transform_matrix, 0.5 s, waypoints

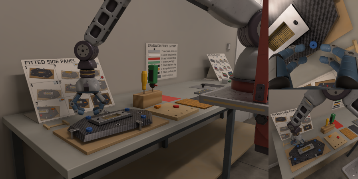R 693 373 55, 1 1 -100, 56 83 1, 36, tips 18 -27 132, 18 25 131, -18 24 130, -18 -24 130. Camera -37 820 311, 71 -68 -18, -69 -72 0
matrix: -0.826 0.563 0.007 0.693 0.563 0.826 0.006 0.373 -0.003 0.009 -1.000 0.055; gripper: 0.036; thumb: 0.018 -0.027 0.132; index: 0.018 0.025 0.131; middle: -0.018 0.024 0.130; ring: -0.018 -0.024 0.130

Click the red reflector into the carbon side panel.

matrix: -0.585 0.811 0.008 0.654 0.811 0.585 0.004 0.191 -0.001 0.009 -1.000 0.078; gripper: 0.045; thumb: 0.018 -0.030 0.131; index: 0.018 0.029 0.130; middle: -0.018 0.030 0.130; ring: -0.018 -0.030 0.130
